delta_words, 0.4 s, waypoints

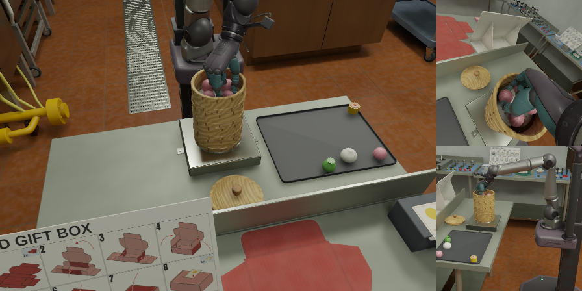R 24 548 715, 16 97 -18, -72 0 -69, 16, tips 15 25 124, 16 68 125, 6 43 68, -10 41 60, -22 40 55. Base. Camera 775, 0 72 69, 100 0 0

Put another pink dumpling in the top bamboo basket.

R right 0 open 2t500498500i500502500m500500500r500500500l500500500 B500500500
